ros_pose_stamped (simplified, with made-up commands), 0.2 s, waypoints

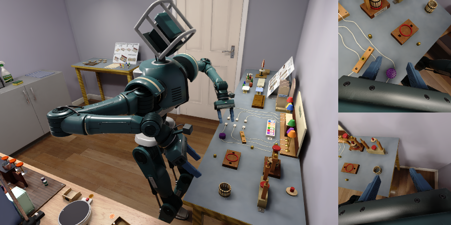R 340 -378 287, 63 21 -75, 34 -94 3, 72. L 329 194 137, 32 -50 -81, -82 -57 2, 61. Base. Camera 508 -875 777, -41 78 -48, 90 43 -6
right_pose: {position: {x: 0.3398, y: -0.3778, z: 0.2875}, orientation: {x: -0.919, y: -0.167, z: -0.353, w: 0.048}}
right_gripper: {position: 0.0720}
left_pose: {position: {x: 0.3289, y: 0.1939, z: 0.1366}, orientation: {x: 0.844, y: -0.437, z: 0.270, w: 0.154}}
left_gripper: {position: 0.0610}
base: {forward: 0.0000, left: 0.0000, turn_left: 0.000}

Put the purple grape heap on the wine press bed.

right_pose: {position: {x: 0.3554, y: -0.3475, z: 0.2457}, orientation: {x: -0.918, y: -0.204, z: -0.336, w: 0.059}}
left_pose: {position: {x: 0.3127, y: 0.2104, z: 0.0932}, orientation: {x: 0.869, y: -0.403, z: 0.258, w: 0.123}}
base: {forward: -0.0002, left: 0.0002, turn_left: 0.000}
